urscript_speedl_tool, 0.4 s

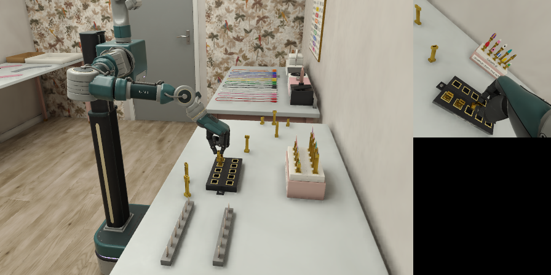R 33 486 1046, 3 100 -2, 98 -3 -19, 0, tips 15 35 125, 16 55 126, 6 44 70, -10 41 63, -21 39 56. Base. Camera 579, -1 39 92, 100 2 0

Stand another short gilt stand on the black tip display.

speedl(in_tool([-0.013, -0.006, 0.058, 0.00, 0.00, 0.04]), a=5)
rq_move(254)
set_thumb([0.000, 0.000, 0.000])
set_index([0.000, 0.000, 0.000])
set_middle([0.000, 0.000, 0.000])
set_ring([0.000, 0.000, 0.000])
set_little([0.000, 0.000, 0.000])
set_base([0.000, 0.000, 0.000])
